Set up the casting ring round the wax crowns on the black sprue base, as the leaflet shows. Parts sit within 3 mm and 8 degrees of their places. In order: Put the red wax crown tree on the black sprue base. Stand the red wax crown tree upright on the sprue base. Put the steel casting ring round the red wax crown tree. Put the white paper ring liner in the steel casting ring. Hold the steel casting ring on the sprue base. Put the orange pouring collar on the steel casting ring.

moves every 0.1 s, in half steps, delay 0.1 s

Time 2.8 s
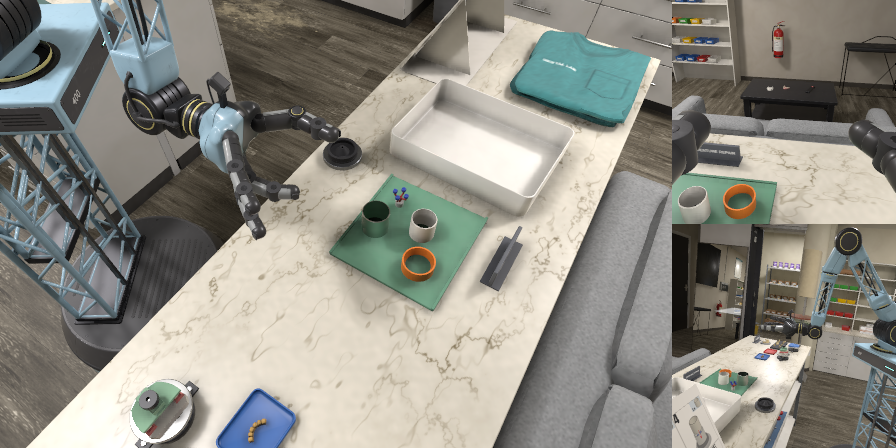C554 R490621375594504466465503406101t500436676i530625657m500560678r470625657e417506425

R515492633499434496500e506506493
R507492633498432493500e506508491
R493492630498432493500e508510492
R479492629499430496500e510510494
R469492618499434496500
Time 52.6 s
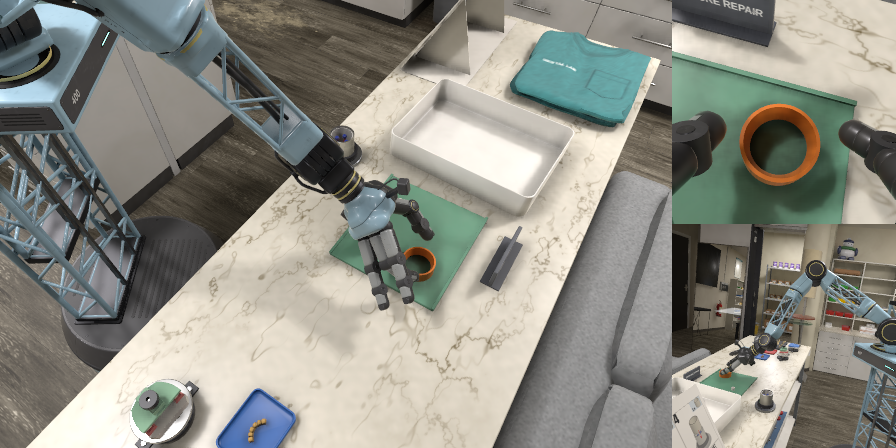C554 R537686368570564467464492407082t500446676i530621661m500551678r470623658e427546375

R500526500t500502500m500497500
R498518500m500501500
Rr500503497
R500502500
hold
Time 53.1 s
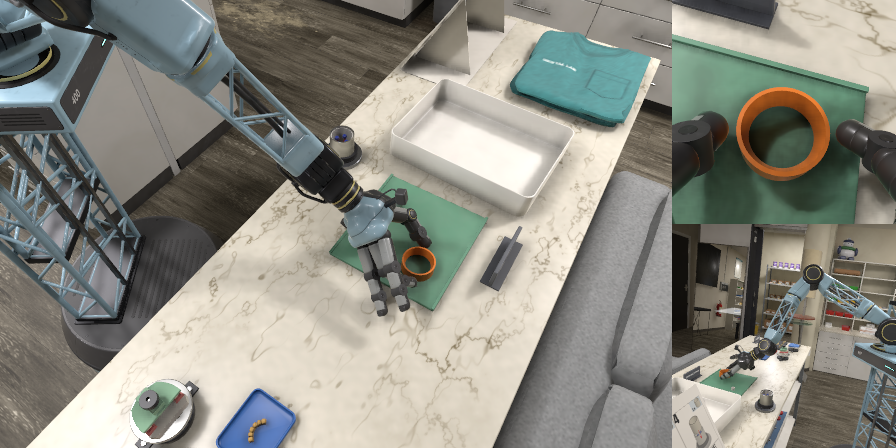C554 R537691368570564467464492407078t500447676i530625657m500549678r470622659e428550374

hold
Rt500502500m500498500r500502498
Rt500505500m500495500
hold
Rt500505500m500495500r500503497
Rt500505500m500495500
Rt500505500m500495500
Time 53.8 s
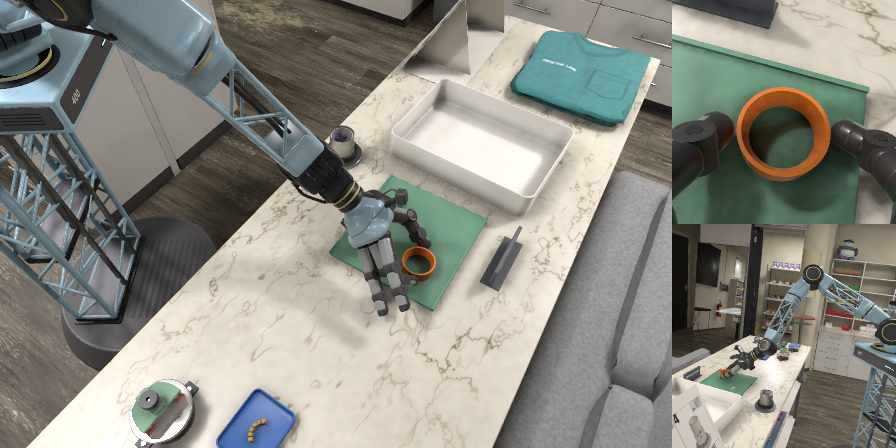C554 R537691368570564467464492407067t500453676i530625657m500544678r470621660e428550374

Rt500505500m500495500
Rt500505500m500495500
Rt500502500i500499501m500497500r500503497
Rt500504499i500495505m500492499r500499500
R500498500i500493506r500496503
R500492500t500505499i500493506m500491498r500495504
R500482500t500506499i500492506r500497503
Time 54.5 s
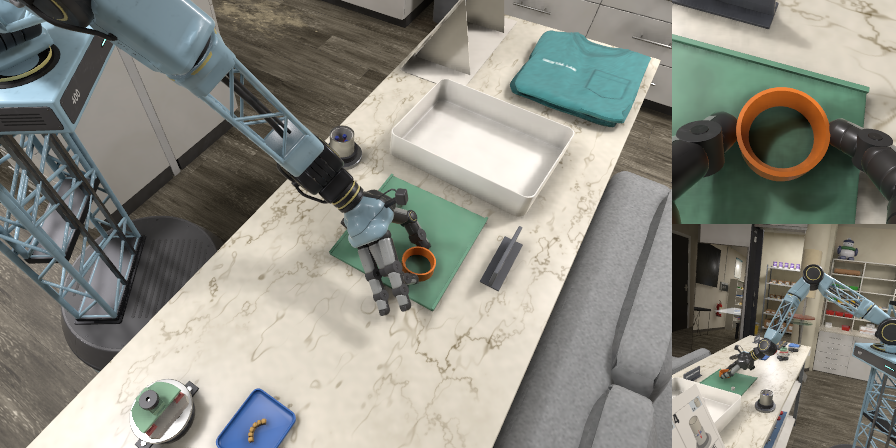C554 R537691368570564467464492407061t500456676i530620661m500541678r470615665e428549374

R500468500i500492506r500498501
R500460500i500492506m500492499
R500462500i500492505r500497502
R500474500500500502500i500494504r500494504
R500488500
